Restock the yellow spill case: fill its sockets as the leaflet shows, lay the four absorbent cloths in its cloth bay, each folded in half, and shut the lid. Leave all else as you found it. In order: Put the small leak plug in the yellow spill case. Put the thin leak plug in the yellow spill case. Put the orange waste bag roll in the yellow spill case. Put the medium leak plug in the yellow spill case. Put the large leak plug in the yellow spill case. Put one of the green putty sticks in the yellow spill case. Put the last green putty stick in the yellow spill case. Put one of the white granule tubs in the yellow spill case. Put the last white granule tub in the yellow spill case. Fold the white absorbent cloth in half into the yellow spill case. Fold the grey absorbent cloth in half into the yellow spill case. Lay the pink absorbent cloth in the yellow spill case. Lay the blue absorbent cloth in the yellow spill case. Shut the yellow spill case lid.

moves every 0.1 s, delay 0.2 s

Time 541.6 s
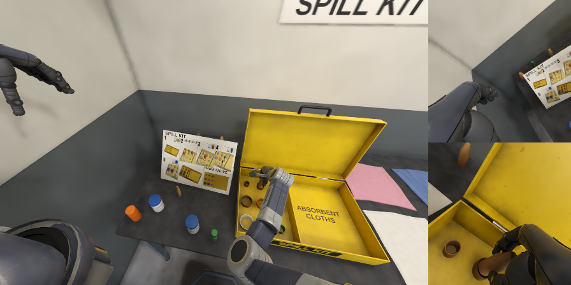C542 R568667361500600503518497598023t515527624i524565625m506564625r490543556l478541551e525618268 L397536336500600500482500402096t515512623i521394624m504394625r487393622l472396602e380546266 E510542

R501505499
R501505499
R500505499
R501504499
R501505498
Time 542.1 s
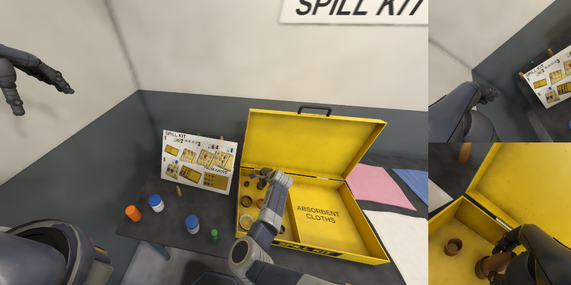C542 R568670361500600503518497598023t515527624i524565625m506564625r490543556l478541551e526619268 L397536336500600500482500402096t515512623i521394624m504394625r487393622l472396602e380546266 E510542

R501505498
hold
Rt501511497m500495498
R501502499t501513497i498492498m500494498
Rt501514496m500493497
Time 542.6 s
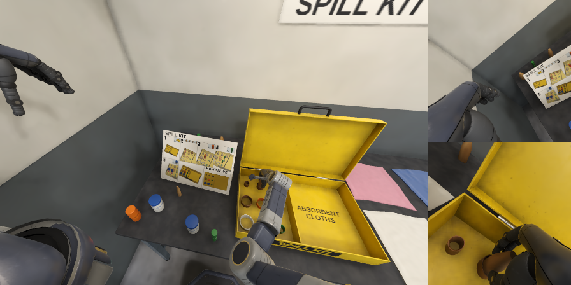C542 R568672362500600503518497598023t515527624i524565625m506564625r490543556l478541551e527619268 L397536337500600500482500402096t515512623i521394624m504394625r487393622l472396602e380546266 E510542

R501500499t501515496i498491498
hold
R501500499
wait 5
Rt501514496
Rt500507499i500496499m500497499
Rt500499500i500501500m500501500
Rt500498500i500502500m500502500
Rt500497500i500503500m500503500
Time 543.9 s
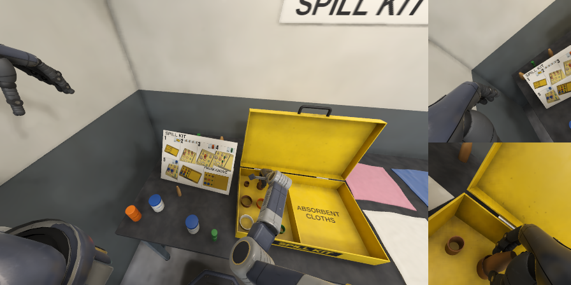C542 R568672362500600503518497598023t515526624i524565626m506564625r490543556l478541551e527619268 L397536337500600500482500402096t515512623i521394624m504394625r487393622l472396602e380546266 E510542

Rt500497500i500504500m500504500
R501499499t500492500i500510500m500510500r500498502l500499501
Rm500510500r500499504l500499503
Rr500498507l501497504
Rr500499506l501499506
